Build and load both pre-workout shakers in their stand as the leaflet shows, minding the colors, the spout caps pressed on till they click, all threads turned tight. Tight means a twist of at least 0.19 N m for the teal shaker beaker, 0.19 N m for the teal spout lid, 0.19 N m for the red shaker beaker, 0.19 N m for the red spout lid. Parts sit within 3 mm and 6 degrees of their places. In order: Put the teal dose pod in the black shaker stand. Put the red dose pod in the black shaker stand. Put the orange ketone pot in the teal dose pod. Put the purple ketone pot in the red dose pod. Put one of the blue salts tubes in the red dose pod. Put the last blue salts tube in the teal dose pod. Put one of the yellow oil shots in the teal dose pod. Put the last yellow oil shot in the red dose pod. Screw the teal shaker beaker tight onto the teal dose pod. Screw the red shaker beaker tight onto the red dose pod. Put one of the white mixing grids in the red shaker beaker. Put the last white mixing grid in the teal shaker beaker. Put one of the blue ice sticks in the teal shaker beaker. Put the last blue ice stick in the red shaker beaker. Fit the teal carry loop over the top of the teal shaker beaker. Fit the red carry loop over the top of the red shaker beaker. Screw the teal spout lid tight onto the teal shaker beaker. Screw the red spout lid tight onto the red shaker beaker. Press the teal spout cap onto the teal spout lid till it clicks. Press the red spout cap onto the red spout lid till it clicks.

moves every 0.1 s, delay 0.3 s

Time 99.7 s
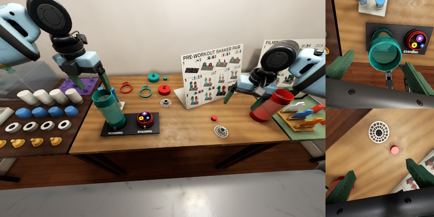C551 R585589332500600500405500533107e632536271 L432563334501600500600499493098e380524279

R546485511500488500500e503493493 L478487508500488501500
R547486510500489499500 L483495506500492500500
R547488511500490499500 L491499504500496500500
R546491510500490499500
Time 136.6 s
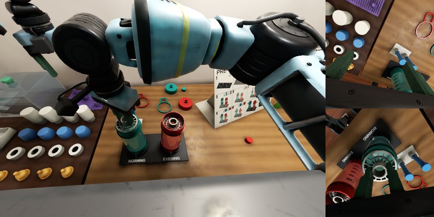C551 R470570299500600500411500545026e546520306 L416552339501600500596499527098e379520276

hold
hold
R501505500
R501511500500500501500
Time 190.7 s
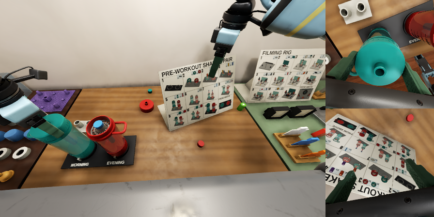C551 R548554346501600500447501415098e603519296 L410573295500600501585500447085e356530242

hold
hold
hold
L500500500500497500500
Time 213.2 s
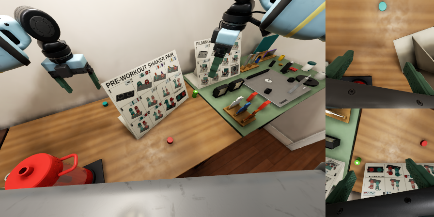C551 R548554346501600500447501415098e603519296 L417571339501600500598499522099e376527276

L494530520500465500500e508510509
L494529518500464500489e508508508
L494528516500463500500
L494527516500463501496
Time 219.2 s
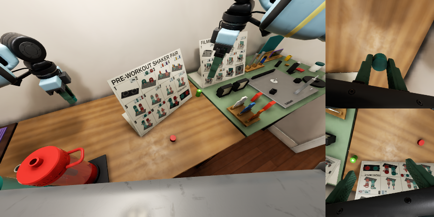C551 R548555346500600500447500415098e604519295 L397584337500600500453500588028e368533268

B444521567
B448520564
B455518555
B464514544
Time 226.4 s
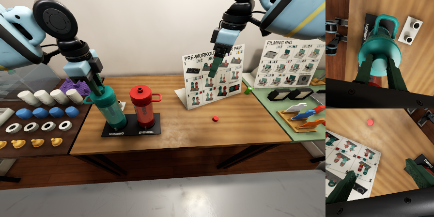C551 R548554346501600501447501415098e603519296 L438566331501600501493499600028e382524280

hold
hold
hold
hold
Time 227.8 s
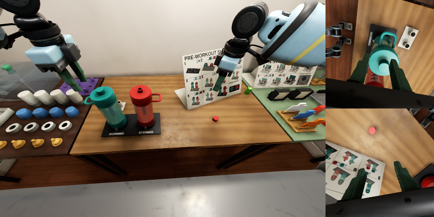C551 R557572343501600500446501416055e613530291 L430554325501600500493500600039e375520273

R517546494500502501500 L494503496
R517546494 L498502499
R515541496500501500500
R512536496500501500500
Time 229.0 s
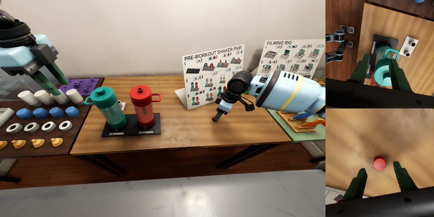C551 R573618337500600500442500419053e624547282 L418553319501600500493500600039e369521265

R500516500e498504502
R499516501500501500488e498507501 L500500500
R500514500e498505501
R500510500
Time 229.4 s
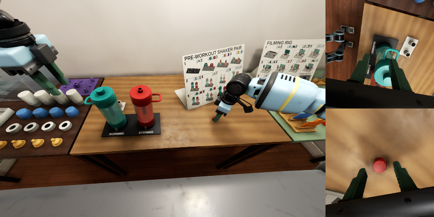C551 R573621337500600500442500419053e623547282 L418552318501600500493500600039e369521265

R500505500
hold
hold
R500499500500500500478
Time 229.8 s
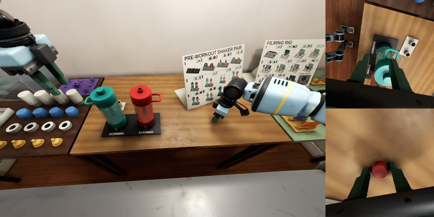C551 R573627337500600500441500419041e622550283 L418552319501600500493500600039e369521265

hold
hold
hold
hold
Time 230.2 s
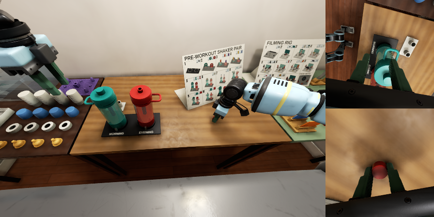C551 R573627337500600500441500419028e622550283 L418552319501600500493500600039e369521265

hold
R499490500500499500500
R496479499
R486469499500498500500
R476464498500496500500
R467463498500495500500
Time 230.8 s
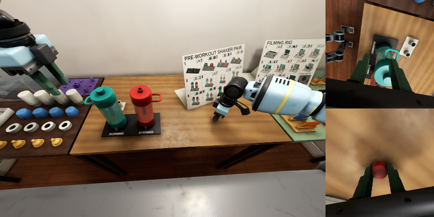C551 R573625337500600500442500419028e623549283 L418552319501600500493500600039e369521265

R461464498500494500500e482484518
R459467498500493500500
R457469497499493500500
R456470497499493500500
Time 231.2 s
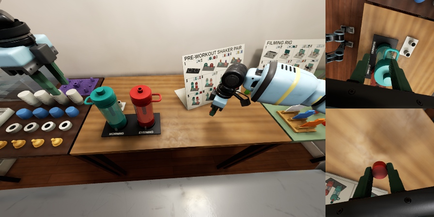C551 R563610337500600500446500416028e620544286 L418552319501600500493500600039e369521265

R456470498500493500500
R456471498500492500500e468484519
R456472498500492500500e467484517
R456472498500492500500e465484515
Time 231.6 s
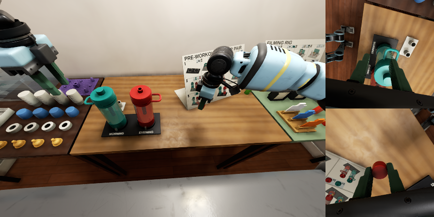C551 R544596336500600500455500411028e609538295 L418553319501600500493500600039e369521265

R455471498500492501500
R455471497500492500500
R455472497500493500500
R455472498500493500500
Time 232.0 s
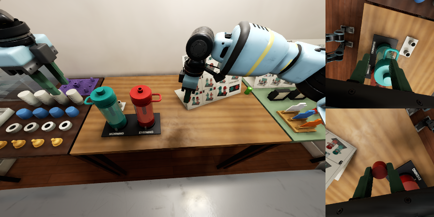C551 R525583335500600500465500406028e595532302 L418552319501600500493500600039e369521265

R455472498501493500500e456481504
R454474497501494501500
R453476497500494501500
R455482498500495500500
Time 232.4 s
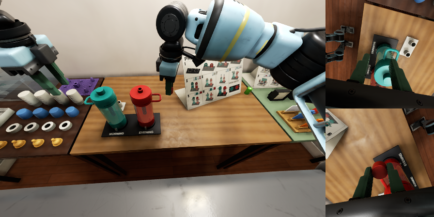C551 R503569334501600500478500403028e576525307 L418553319501600500493500600039e369521265

R460490499500496500500
R472501499
R485509499501498500500
R494508500
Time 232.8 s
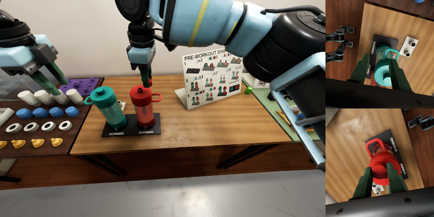C551 R483560333500600500486500401028e556519307 L418552319501600500493500600039e369521265

hold
hold
hold
R500504500500500501500
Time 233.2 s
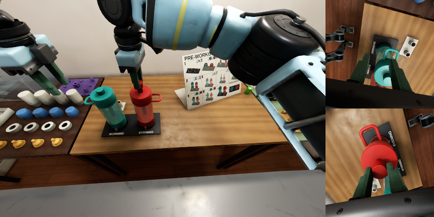C551 R477562333500600501488501401028e547520306 L418552319501600500493500600039e369521265

R500507501
R500508501500500501500
R500508500e502501501
R500510500
R500511500
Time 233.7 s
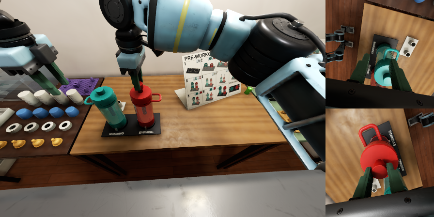C551 R477564333499600501488501401028e548521306 L418552319501600500493500600039e369521265

R500508500
hold
hold
R500504500
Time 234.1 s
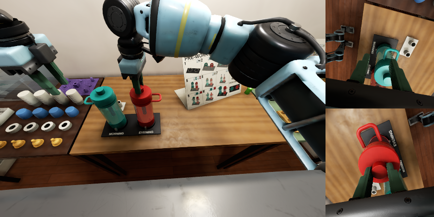C551 R477568333499600501488501401028e549522307 L418552318501600500493500600039e369521265

R500508500
R500510500
R500512500
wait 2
R500507500
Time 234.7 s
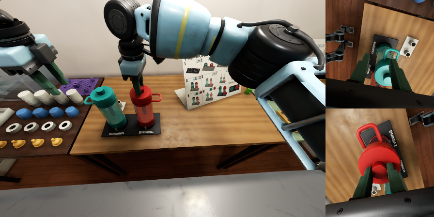C551 R477569334499600501488501401028e549523307 L418552318501600500493500600039e369521265

R500504500
R500500500
R500498500
R500497500
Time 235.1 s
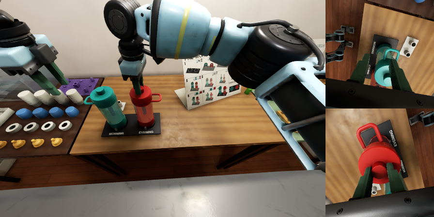C551 R477569333499600501488501401028e549523307 L418552318501600500493500600039e369521265

hold
hold
hold
R500501500
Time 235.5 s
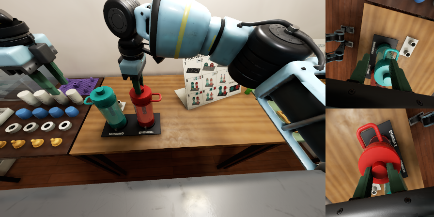C551 R477568333499600501488501401028e549523307 L418552318501600500493500600039e369521265

R500502500500500500511
R500502499
hold
hold
hold
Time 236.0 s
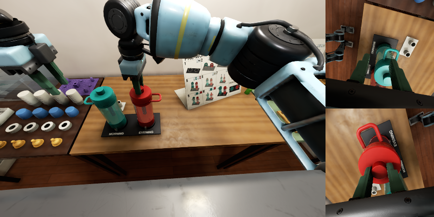C551 R477568333499600501488501401033e549523307 L418552318501600500493500600039e369521265

hold
R501490500
R504479500500500500525
R516475498e515483498
R531479495500500500540e531486500
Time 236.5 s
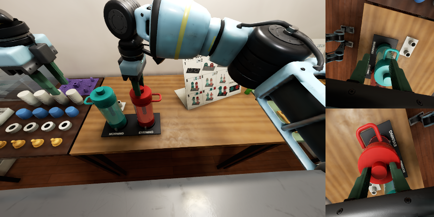C551 R477569333499600501488501401039e549523307 L418552318501600500493500600039e369521265

R544488493500500500534
R550500492499500499539
R552508492
R551511492e551508495
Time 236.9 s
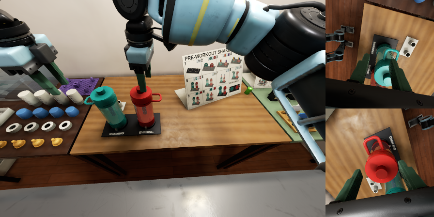C551 R486559332499600501488501401079e556518307 L418552319501600500493500600039e369521265

R551513492e551507491
R549516492
R545518493
R537518494
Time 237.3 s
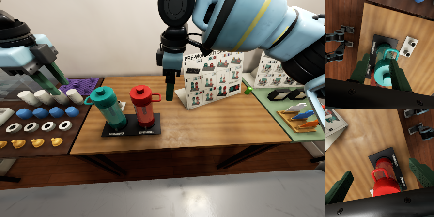C551 R508562328499600501488501401110e578521306 L418553319501600500493500600039e369521265

R525518496
R514516498500500499500
R505509499
R501503500
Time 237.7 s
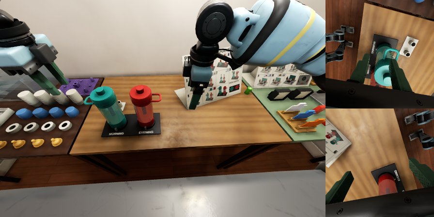C551 R526570325499600500488500401110e597526300 L418552318501600500493500600039e369521265

hold
hold
L495495500501500500509
L488490499501500500537
L476491498500500500500
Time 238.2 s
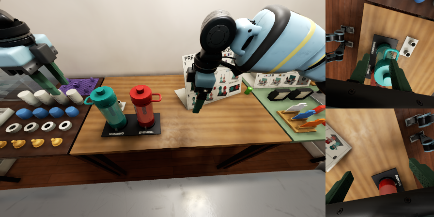C551 R529573325500600500488500401110e601529299 L418552318501600500493500600039e369521265

L467497498499500500538e490501484
L465502499500500500500
L469504499500500500521
L478507499
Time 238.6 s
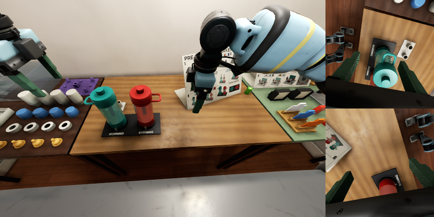C551 R529573325500600500488500401110e601529299 L411549318501600500493500600082e367521262

L487508499
L494505499
hold
L500500500
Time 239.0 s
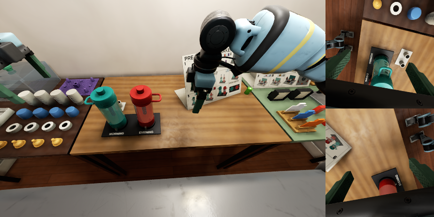C551 R529573325500600500488500401110e601529299 L399552317501600500493500600110e363524256

hold
hold
hold
hold
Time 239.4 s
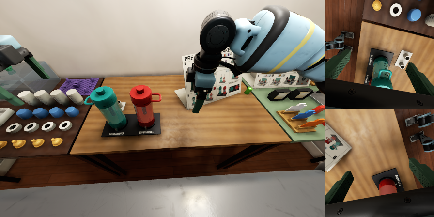C551 R529573325500600500488500401110e601529299 L398553317501600500493500600110e362525255

hold
hold
hold
hold
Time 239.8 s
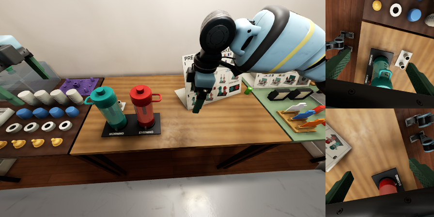C551 R529573325500600500488500401110e601529299 L398553317501600500493500600110e362525255

hold
hold
hold
hold
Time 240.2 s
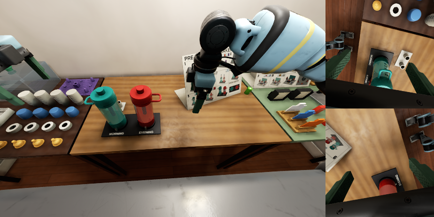C551 R529573325500600500488500401110e601529299 L398553317501600500493500600110e362525255

done
